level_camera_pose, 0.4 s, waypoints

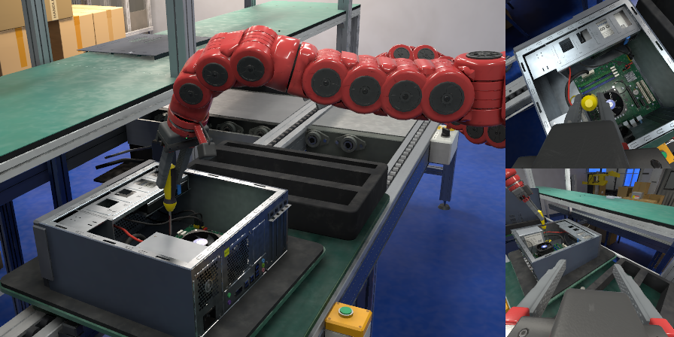R 143 392 1376, -91 32 -28, -28 4 96, 80. L -163 439 1015, -30 89 34, 78 3 62, 23. Camera 1518, -1 38 92, 100 1 0
R536598594409532472472504596080 L459610504470589534578503562023

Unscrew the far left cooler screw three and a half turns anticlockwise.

L459613504469589533576503565000
